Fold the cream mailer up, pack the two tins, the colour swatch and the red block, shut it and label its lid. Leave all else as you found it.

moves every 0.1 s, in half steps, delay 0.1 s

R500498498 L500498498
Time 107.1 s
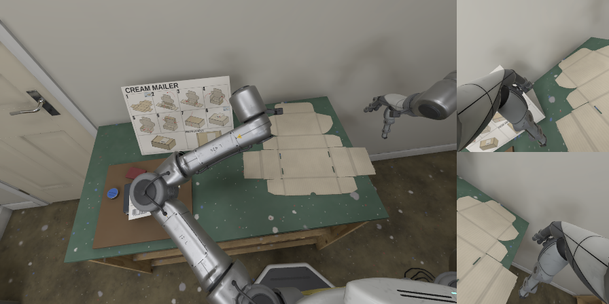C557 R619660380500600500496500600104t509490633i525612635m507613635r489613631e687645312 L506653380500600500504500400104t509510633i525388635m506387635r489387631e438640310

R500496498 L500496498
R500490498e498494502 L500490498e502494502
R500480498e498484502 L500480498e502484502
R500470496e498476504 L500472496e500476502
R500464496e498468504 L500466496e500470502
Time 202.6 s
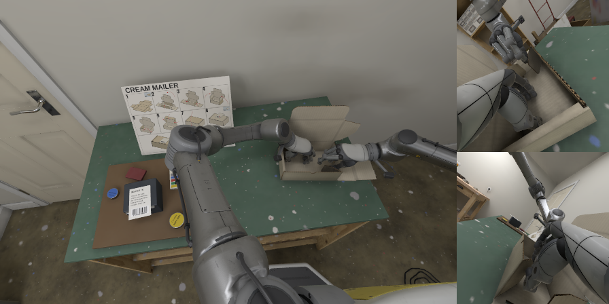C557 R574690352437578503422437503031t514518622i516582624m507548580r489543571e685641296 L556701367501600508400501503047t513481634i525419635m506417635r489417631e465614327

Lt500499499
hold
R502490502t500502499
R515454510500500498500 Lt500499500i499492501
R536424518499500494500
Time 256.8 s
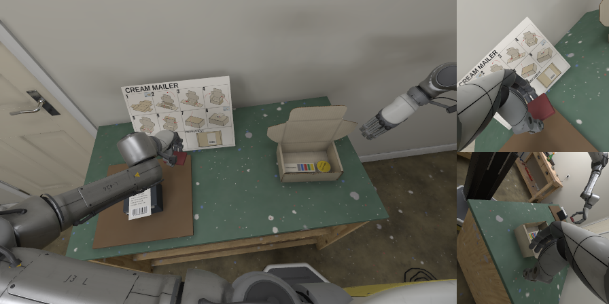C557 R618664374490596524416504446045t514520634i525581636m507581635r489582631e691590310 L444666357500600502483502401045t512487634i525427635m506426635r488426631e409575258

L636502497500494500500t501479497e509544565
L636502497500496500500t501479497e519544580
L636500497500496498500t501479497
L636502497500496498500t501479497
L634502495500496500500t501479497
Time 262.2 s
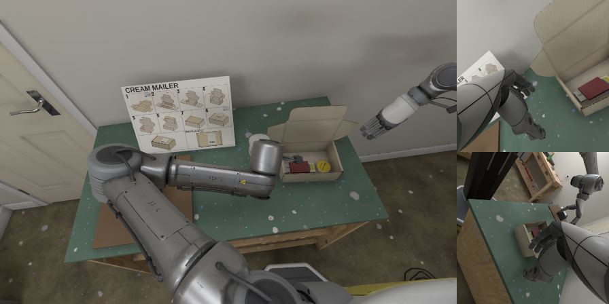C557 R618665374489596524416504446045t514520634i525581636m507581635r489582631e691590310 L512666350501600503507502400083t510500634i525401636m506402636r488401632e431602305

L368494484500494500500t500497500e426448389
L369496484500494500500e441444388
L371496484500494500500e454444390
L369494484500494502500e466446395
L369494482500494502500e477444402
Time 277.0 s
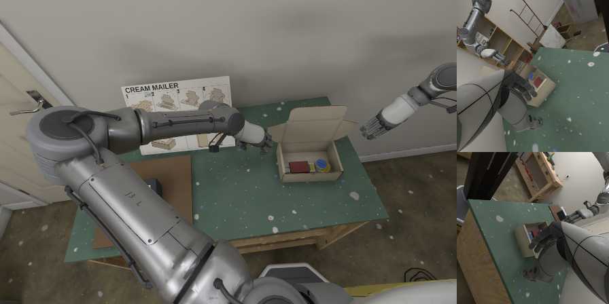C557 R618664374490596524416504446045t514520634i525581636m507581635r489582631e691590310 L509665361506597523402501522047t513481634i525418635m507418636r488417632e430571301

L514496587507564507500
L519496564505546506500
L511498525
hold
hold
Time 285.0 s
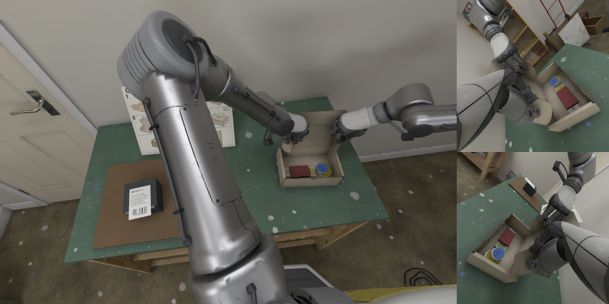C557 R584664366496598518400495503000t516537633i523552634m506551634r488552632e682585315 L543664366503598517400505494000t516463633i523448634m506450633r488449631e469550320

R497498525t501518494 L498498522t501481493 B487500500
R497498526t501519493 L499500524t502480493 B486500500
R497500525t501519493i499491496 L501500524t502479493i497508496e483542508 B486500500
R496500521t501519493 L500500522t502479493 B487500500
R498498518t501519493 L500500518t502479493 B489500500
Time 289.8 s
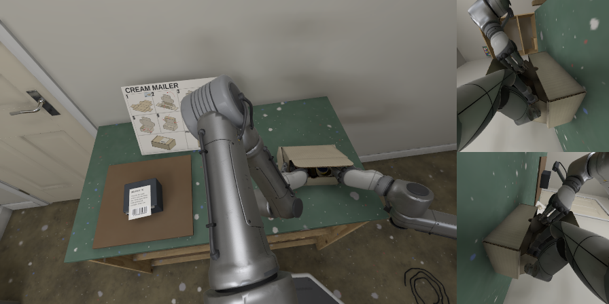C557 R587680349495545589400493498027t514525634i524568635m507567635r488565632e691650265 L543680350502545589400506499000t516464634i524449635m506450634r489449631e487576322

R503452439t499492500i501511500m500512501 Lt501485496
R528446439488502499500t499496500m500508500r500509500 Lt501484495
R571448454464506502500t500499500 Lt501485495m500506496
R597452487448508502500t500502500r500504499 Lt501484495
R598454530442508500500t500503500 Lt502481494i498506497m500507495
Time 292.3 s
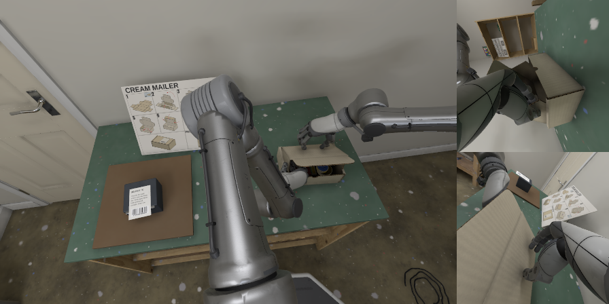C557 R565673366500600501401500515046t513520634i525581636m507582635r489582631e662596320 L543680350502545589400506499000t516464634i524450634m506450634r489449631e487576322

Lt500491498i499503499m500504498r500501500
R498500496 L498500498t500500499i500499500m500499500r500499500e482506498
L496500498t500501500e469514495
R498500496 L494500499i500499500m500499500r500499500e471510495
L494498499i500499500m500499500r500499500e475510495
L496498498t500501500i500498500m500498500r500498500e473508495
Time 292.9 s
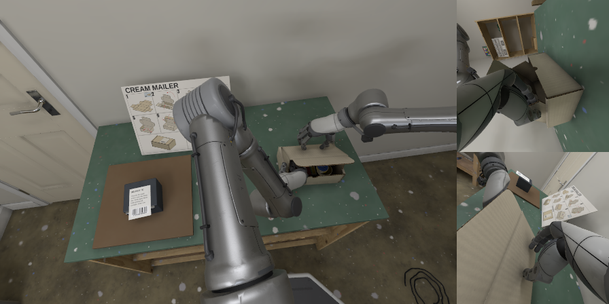C557 R565673365500600501401500515046t513520634i525581636m507582635r489582631e662597320 L542681350502545589400506499002t516466635i524448634m506448635r489447632e481578321

L496498496t499505499i501493500m500493499r500495499e475508495
R500500496 L495496494t499507499i501485501m500487500r500488500e477506494
L496488484t499509500i501483501m500482500r500478500e469506491
L497478474t499509500i500484501m500484501r500487500e458506486
L499464456t498509500i500487500m500487501r500489500e466492488
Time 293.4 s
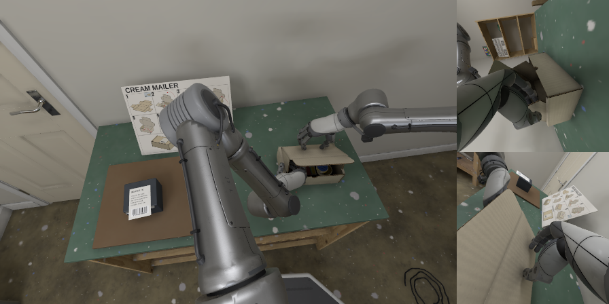C557 R565673365500600501401500515046t514520634i525581636m507582635r489582631e662596320 L541679348502545589400506499027t515474634i525432635m506431634r489429632e473579319

R499502494 L499450436t499505500r500494500
R501508490 L490454443488500499500t500502500i500496500
R500514484 L476472464472500501500t500499500
R500522482 L468482479462502502500t500498500
R500528482 L466486484458502501500t500497500
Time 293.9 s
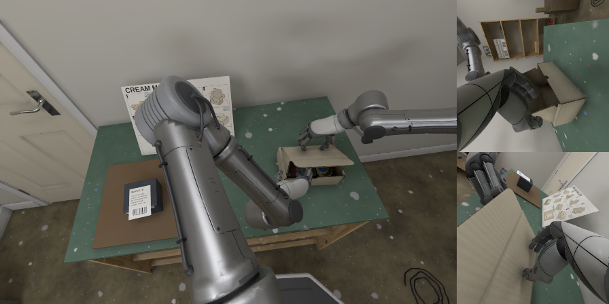C557 R565674364500600501401500515046t514520634i524582635m507582635r489582631e662597319 L538670336502554584400506499043t514480634i525422635m506421635r489421632e468569316

R502532482i501500500 L466488484456500501500
R504536483 L468488485456500501500r499501500e490426465
R502538486i502500500 L472490485458500501500e503432470
R503540488i503500501 L474494485458500501500
R505538489497498494500 L476498484456500501500r498501499
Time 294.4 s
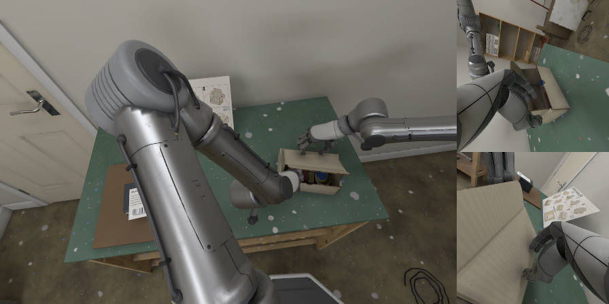C557 R564678362497600502401497516046t513520634i523581634m507582635r489582631e663600318 L530669330503582558400504499040t514478634i525422635m506421635r490420632e464549307

Ri503501502 L478498484456498501500e498470482
L482502482456498501500e503480490
L486506479458500503500e495496494
R503516494 L489508475458500503500r499499501e479514496
Ri500499501 L491510473458500503500r501499501e466532500
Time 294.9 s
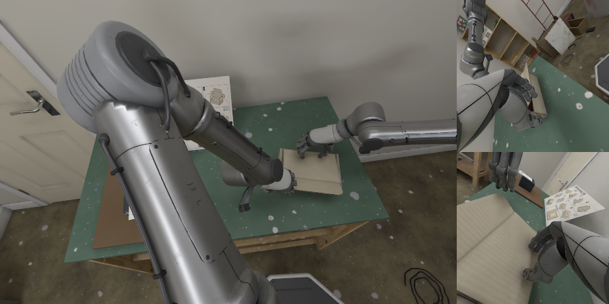C557 R565682361498600500401498516047t513520634i527583636m507582635r489582631e663602318 L524671322501598517400501500040t514477634i525422635m506421635r488421631e462543302

L494510479470500501500
Ri499498500
hold
hold
Ri499499500
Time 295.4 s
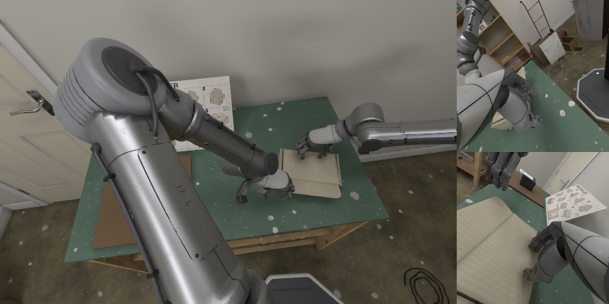C557 R564682361499600501401499515046t513520634i526582636m507582635r489582631e663602318 L523672318500600500400500499040t514477634i525422635m506421635r489421631e458547302

L500498498
R502504498i499498499 L510500497500504500500
R502508498 L539508492500514500500
R502510498i500497499 L569516488500522500500
R504508500i500498500 L579520489500522500500
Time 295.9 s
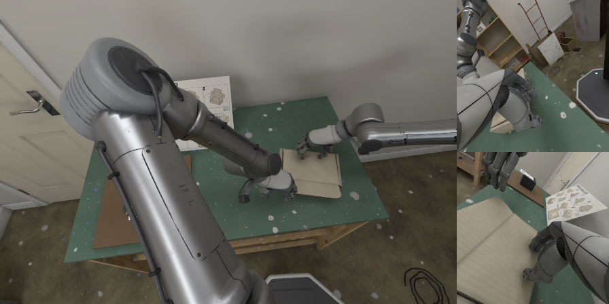C557 R564682360499600501401499515046t513520634i525582635m507582635r489582631e663603318 L529674317500600500400500506040t514477634i525422635m506421635r489421631e465548307

R504506500 L580522491500516500500
L578524494
L566528495
L536530496
Rt500498500 L510532495
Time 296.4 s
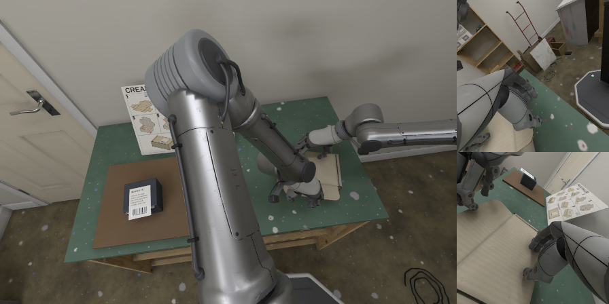C557 R565683360499600500401499515044t514521634i525581635m507582635r489582631e662603319 L548680315500600500401500516040t514477634i525422635m506421635r489421631e483553315

Ri499500500 L498532498
Rt499497500 L498532502
Ri500501500 L500532504
L501530506
L499524508
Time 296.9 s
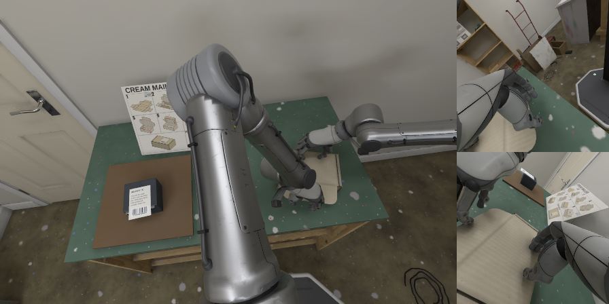C557 R565683360499600501401499515044t514521634i524580635m507582635r489582631e663603319 L549689316501600500401501516040t514477634i525422635m506421635r489421631e486562319

R502500498t499497501i500502500 L499518506
R502490500 L498510504
R501482506500506500500
R500482518500522500500t500501500 Lr499499501
R501490530500532500500i500499500
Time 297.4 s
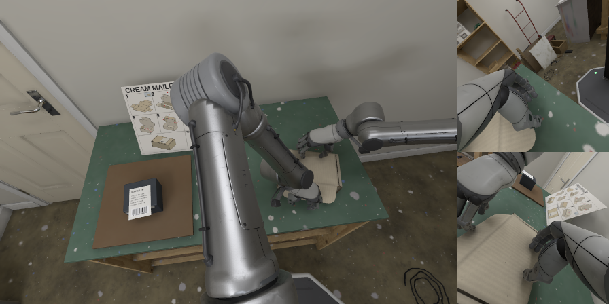C557 R565681361499600500401499517048t513518635i525582635m507582635r489582631e663602318 L549692318501600500401501516040t514477634i525422635m506421635r489421631e486564320

R504498534502520500500e489504505
R504502534502506500500e485496508
R503506526e485498508
R502508516
L500500498
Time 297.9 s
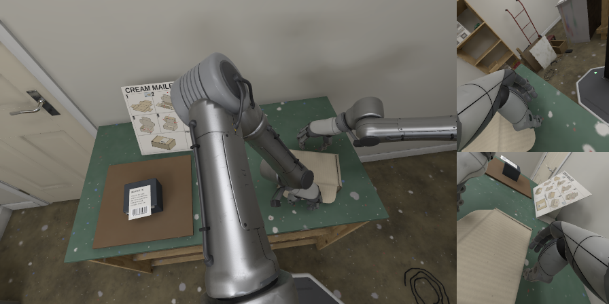C557 R566681370500600501405499531046t513519634i525581635m507582635r489582631e661602319 L549692318501600500401501516040t514477634i525422635m506421635r489421631e486564320

hold
hold
R499506494
R497512492
R497512494
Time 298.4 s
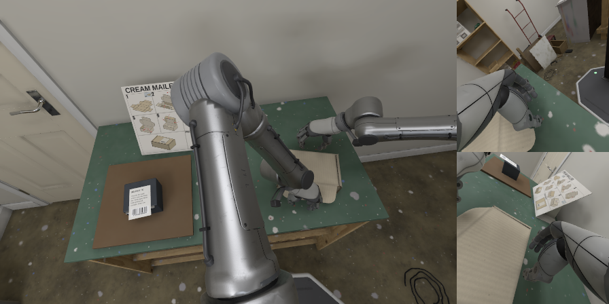C557 R566683371500600501405499531046t513519634i525581635m507582635r489582631e661603319 L549692317501600500401501516040t514477634i525422635m506421635r488421631e486564320

R500508498 L500502498
R500506498 L497510492
L495516487r500498500
L496518486
Ri501501501 L497518488
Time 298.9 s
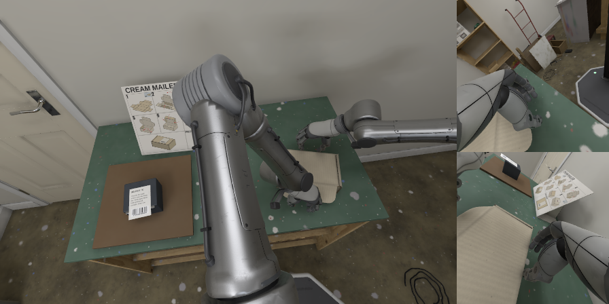C557 R566684370499600501405499531046t513519634i524581635m507582635r489582631e661604319 L549694316501600500401501516040t514477634i525422635m506421635r488421631e487565320

L497512488r500499501
Ri501502501 L499506490e508504503
Ri500502501 L499510494e504510504
L500516498e500518504
Ri500503501 L498512500500500500500r499501500e502514504
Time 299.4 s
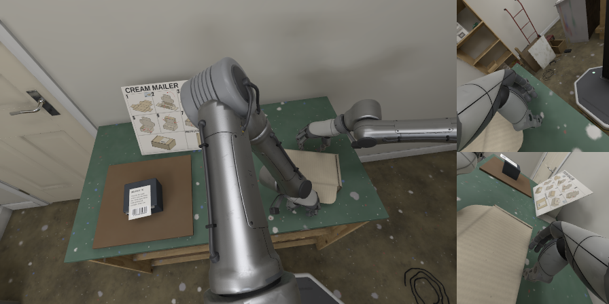C557 R566684370499600501405498531046t513519634i525581635m507582635r489582631e661604319 L548698313500600500401500516040t514477634i525422635m506421635r489419632e490568321

Le500508502
hold
hold
L502484514r499502499
R500506498i500504500 L503468528
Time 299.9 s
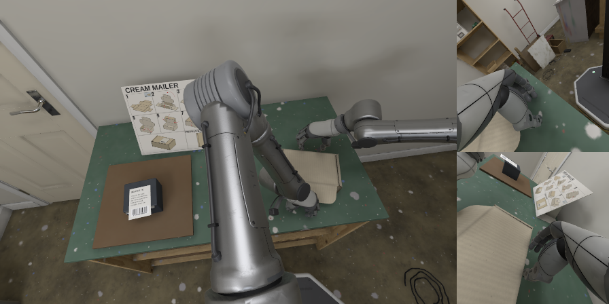C557 R566683370499600501405498531046t513519634i525581636m507582635r489582631e661604319 L548699314500600500401500516040t514477634i525422635m506421635r489420632e489568321

L503456532
L505452528
Ri501503500 L505452530
Rt500501499 L506458534
L505468542
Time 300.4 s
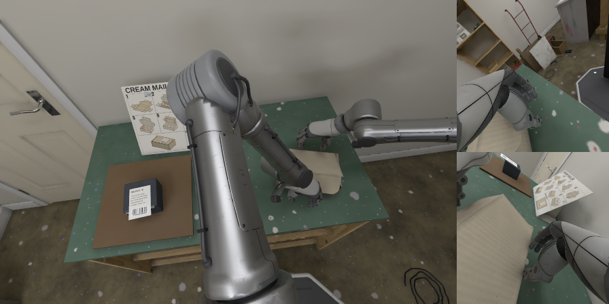C557 R566684371499600501405499531046t513520634i524582635m507582635r489582631e661604319 L550688322500600500401500517040t514477634i525422635m506421635r489421631e483561318

L505476546
L505482550e472526499
L505488548
L505492530
Ri501501500 Lr499500501
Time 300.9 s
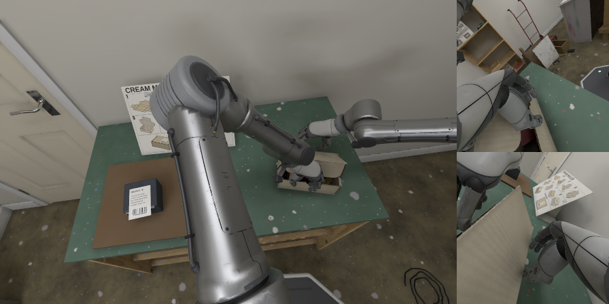C557 R566684371499600501405498531046t514520634i524582635m507582635r489582631e661604319 L552683334500600500401500517040t514477634i525422635m506421635r489421631e477565318

Rt500506500i500498500m499498500
Rt501511499i500494500m499497500
Rt501514498i500493499m500496499
Rt500509498 Lr499501500
Rt499502500i500496500m501500500
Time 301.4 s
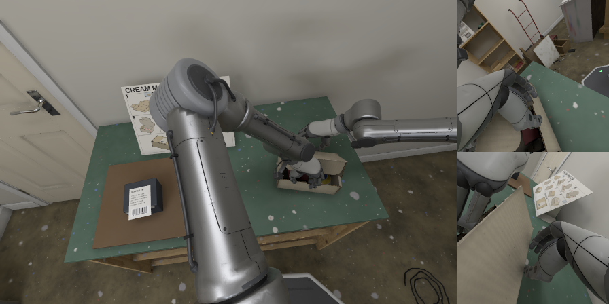C557 R566684371499600501405499531034t515530633i524580635m506579635r489582631e661604319 L552683334500600500401500516040t514477634i525422635m506421635r488420632e477565318

Rt499496501i500498501m500502501 Lr500502499
Rt498494501i500499500
R502500496t498493501i501500500 L498500500
R500494496m500501500
R499488490t499496500i501500500 L498502496
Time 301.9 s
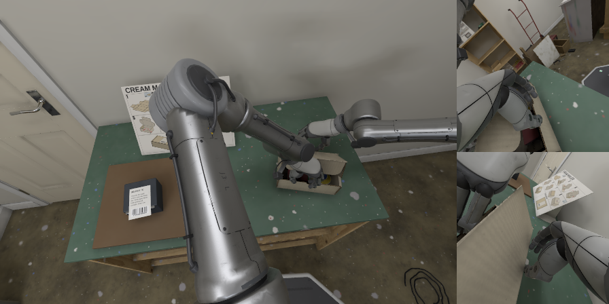C557 R566684371499600501405499531039t514525634i524581635m507580635r489582631e661604319 L552683334500600500401500516040t514477634i525422635m506421635r489421631e477565318

R496480480500500500500t499496500m500501500 L497502494
R494470464i501501500m500501500 L499500492
R494470462 L499500492
R498484478
hold
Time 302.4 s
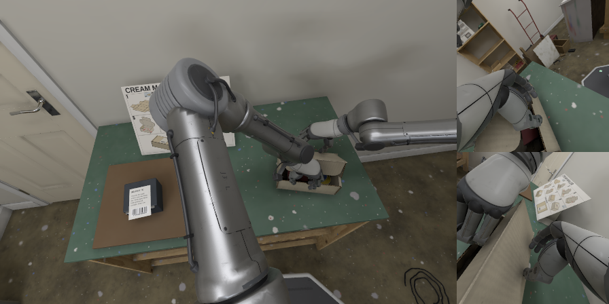C557 R565677365499600501405499532045t514521634i525582635m507581635r489582631e664601318 L551683333500600500401500516040t514477634i525422635m506421635r489421631e477565318

hold
R495478468500500500500i500500501 L500498496
R490464441
R492478447 L501498494
R495502468 L501498492r499500501
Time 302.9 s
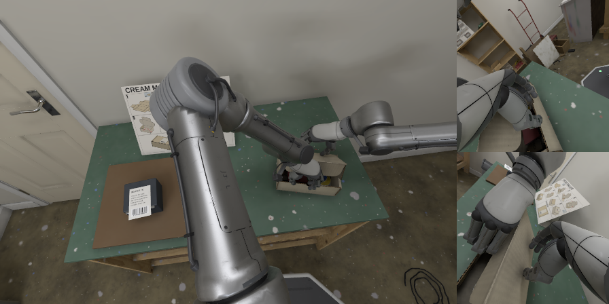C557 R564673358499600502405499532045t514520634i524582636m507581635r489582631e666600317 L551684333500600500401500516040t514477634i525422635m506421635r489422631e477564318

R496520484t500499501 L499498492
R497528492 L497498492r499499500
R499526494i501500500 Lr499499500
hold
Ri501500499
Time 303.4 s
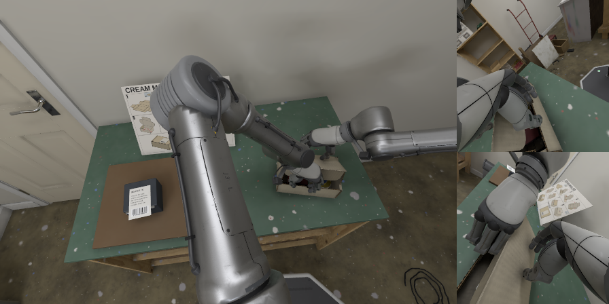C557 R563674356499600502405499531046t513519634i524581636m507581635r489582631e667602316 L551684330500600500401500517040t514477634i525422635m506421635r489422632e478563318

L502496504r499498500
Ri501500500 L502496502
R498520486 L501496492
R498522480 L498496482
R497520474t500501500 L498494482
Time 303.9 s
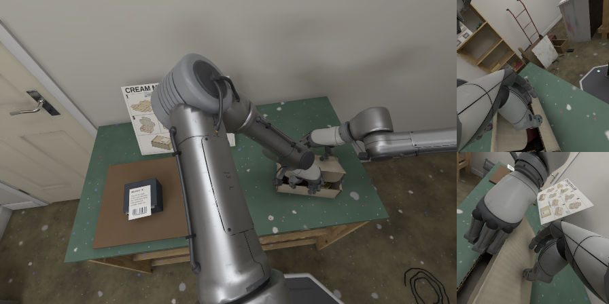C557 R563676355500600502405499531046t513519634i525581635m507581635r489582631e667603316 L550684328500600500401500517040t514477634i525422635m506421635r489421632e479562318

R497516474 L499494488500496498500
R498514478 L502494496
Lr498499499
R499514488498500500500t500501499
hold
L502494502
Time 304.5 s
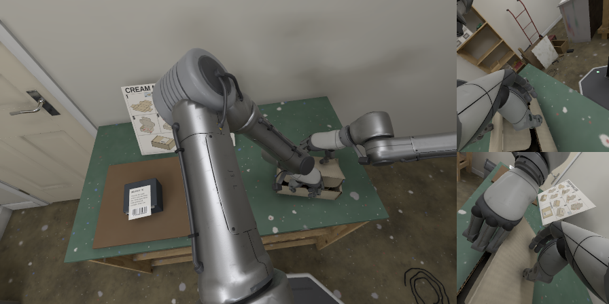C557 R562676353500600502405499531046t513519634i524581635m507581635r489582631e667604316 L550684326500600500401500516040t514477634i525422635m506421635r489421631e480561318

R501514490498500500500i502501501 L501492490r497499501
R501516490 L498490478
R499518490t500501501 L493488471r498499501
R499518490 L488484467
R497518490 L482480464r501500500
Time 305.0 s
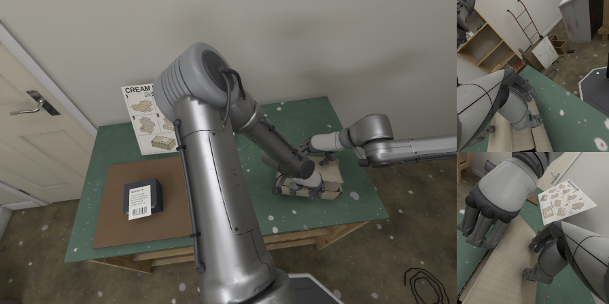C557 R563678352499600501405499531045t514520634i525582636m507581635r489582631e668606315 L549682322501600501401500516040t514477634i525422635m506421635r487420632e482557317

R497520488 L473474459r502501500
R499520490 L457466456
R499518492 L441458456
R497514494i499500499 L424456464
R498510496t500499499 L421460472
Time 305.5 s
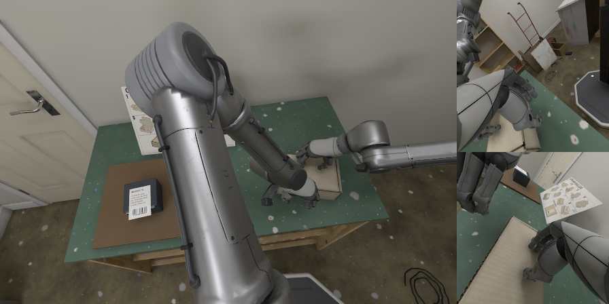C557 R562683350499600501405499531045t514521634i526582636m507581635r489582631e667610315 L540674312501600501401501515040t514477634i525422635m506421635r489421632e475547310

R498508496 L448476484
R500506496
hold
Rm500502501
Rt500500501
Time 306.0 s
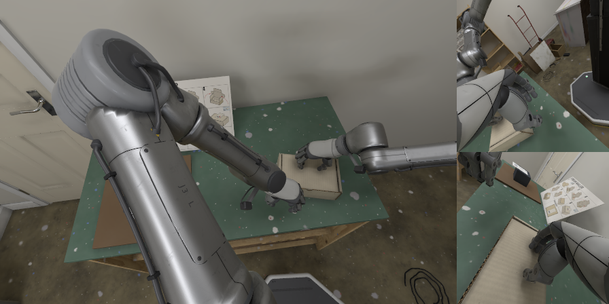C557 R562684350499600502405499531046t514520633i525582635m507581635r489582631e667611315 L529669309501600500401501515040t514477634i525422635m506421635r489421632e461544302

Rt500500501
Rm500502501 Lt500501501i500498501m500501500
Lt499508501i498490502m500509496r500506497
Lt497519502i495478502m499524477r499521485
Lt496527499i493473499m500530456r500533464
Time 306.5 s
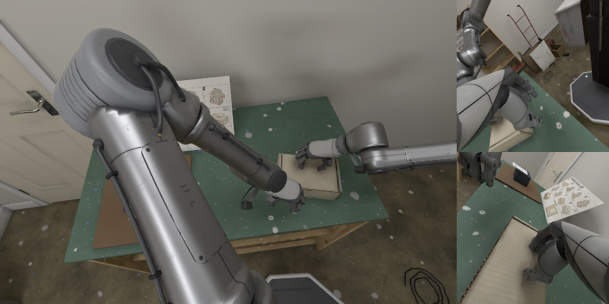C557 R562684350500600502405499531045t514520634i525582635m506581635r489582631e667611315 L529669309501600500401501515043t514480635i525418636m506424634r489422631e461544302

Lt496524498i493478497m501520457r501528450
Lr502512459
Rm500503501 Lm501500488r501502478
Lr500499492
Lt500501500m500499496
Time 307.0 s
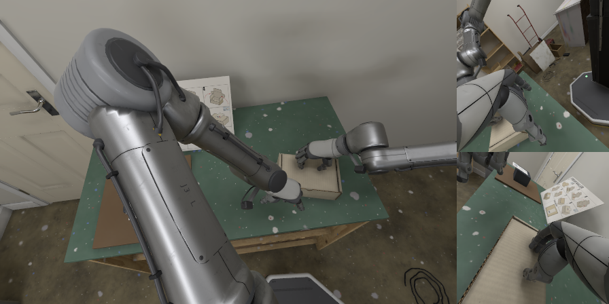C557 R562683350500600502405499531045t514520634i525582635m506581635r489582631e667611315 L529669309501600500401501515072t509509633i516390635m507453582r489457573e461544302

L488498501500500504500t501494501i500503501
L471494507501500510500t502490501i500507501
L447490514502500518500t502488500i500509500
L426488518503500526500t502490500i500510500e518456482
L426488518505500526500t502490500i500509499e524458483
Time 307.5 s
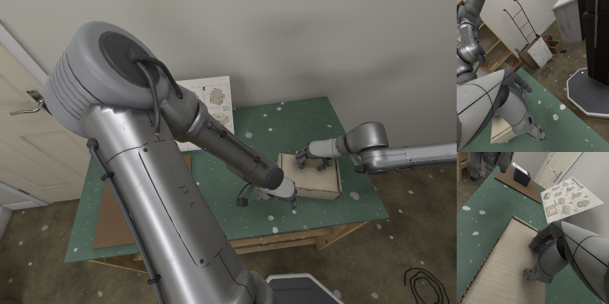C557 R562683350500600501405499531045t514520634i525582635m506581635r489582631e667611315 L520668311491600501402491515056t511498634i516399636m507453580r489456571e462538299

Rm500504502 L447490514504500520500t502490501i500509500e519470490
L463492510502500514500t502489500i500510500e518480496
L467494510501500512500t502490500i500510500e514486498
L469494507499500512500t502491500i500511500e489498491
Rt500499500 L464494506502500514500t501492500i500511500e443520478
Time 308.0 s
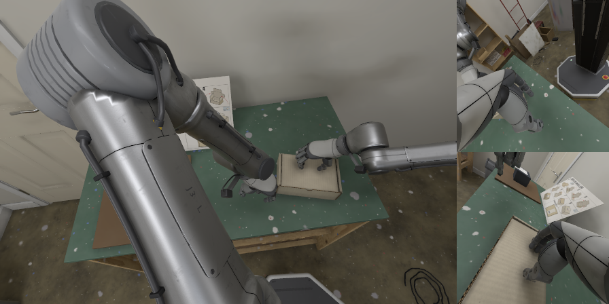C557 R562683350499600502405499531045t514520634i525582635m506581635r489582631e667611315 L507666315478597504404477515035t513484634i516413636m507453580r489456571e464532297

Rm500504501 L443492512504500520500t501493500i500511500e424526468
L420488521505500526500t501493500i500505500e434522465
L410488524505500530500t501497500i500502500e440522466
L410488522505500532500t500492498i501512497m500500499r500500499e440528466
L407488514505500532500t500501500i500502500m500500501r500500501e440534464
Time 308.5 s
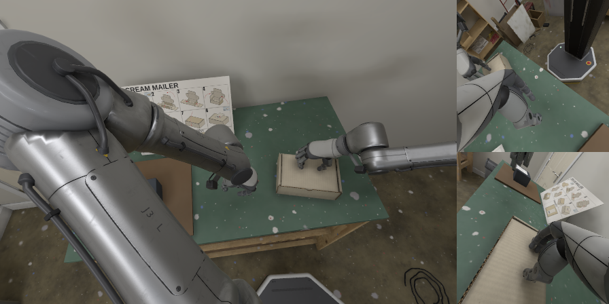C557 R562683350499600502405499531046t514520634i525582635m506581635r489582631e667611314 L488663320459591506410458514018t515473634i517425636m507453580r489456571e448537288

Rm500505501 L406490502505502532500t500498500i499500500m500500501r500500501e437540461
L404494490505506532500t500489498i501509498m500500499r500500499e437546457
L405498478505514532500t500501500i500499500m499500500r500500499e434552449
Rt500499501 L406500470509538531500t500502501m500500501e426564428
L408500464511560529500m500500501r500500501e421572402
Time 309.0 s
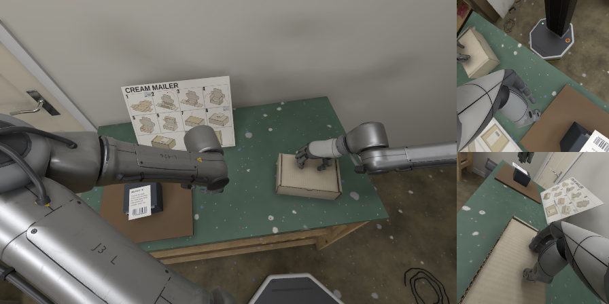C557 R562683350499600502405499531046t514520634i525582635m506582635r489582631e667611315 L459661320434573517429432517009t516468633i517433634m506453580r489456571e424552270

L418500465511562525500e434562396
L430498469510554521500
L437498475512548519500e475514414
Rm501502501 L428500472516554518500e478514388
L414502467522566518500e476540334
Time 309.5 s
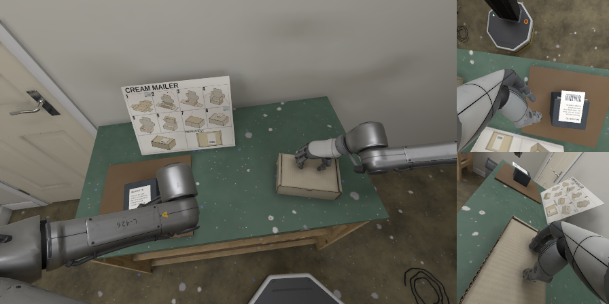C557 R562683350500600502405499531047t513519635i525582635m506583635r489582631e667610315 L439660315438557554456418537014t515471634i517429635m507453580r489456571e413561247

Rt500500499m500501501 L399504463526572517500e493546306
L391502460528574517500
Rm500500501 L393500461527576511500
L394500465525576507500
L400510467519572504500
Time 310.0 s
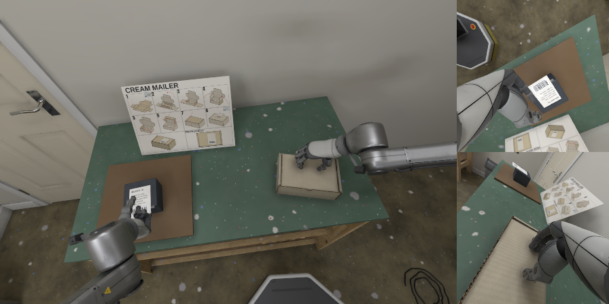C557 R562683350499600502405499531047t513519634i525582635m506583636r489582631e667611314 L411660307488532594495405531014t515471634i517428635m507453580r489456571e414566199

Rm501499500 L410526466508570501500
L430548469502570500500e476494597
L459574472502572500500e468532612
Rt500501500 L481576478502564500500e471556600
Rm500499501 L494562483502548500500e480558573
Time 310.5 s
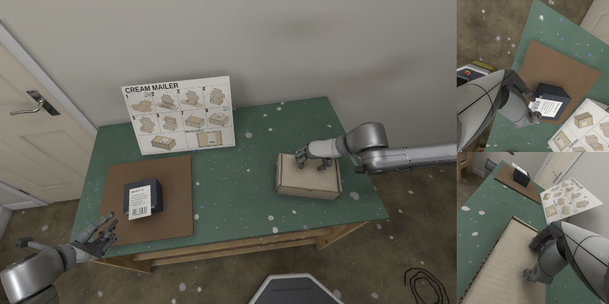C557 R562683350499600502405499531047t513519634i525582635m507583635r489582631e667611314 L395674298551526582513403522014t515471634i517428635m507453580r489456571e409568222

L501538488500530500500
Rt500502501m500499501 L503514494500514502500
hold
Rt500502500
hold
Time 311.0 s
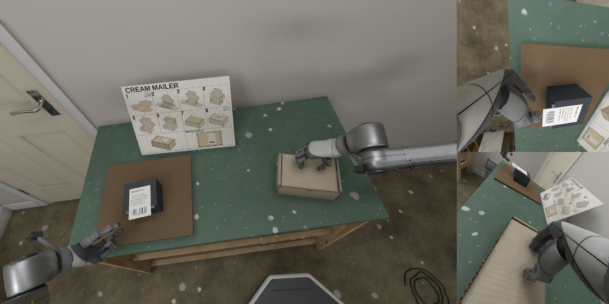C557 R562683350499600502405499531046t513520634i525582635m507583636r489582631e667611314 L395681296566525571517403519014t515471634i517428635m507453580r489456571e408574227

Rm500498500
L502498500
Rm500498500 L504498502
hold
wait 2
L511500513t501495500i500502500
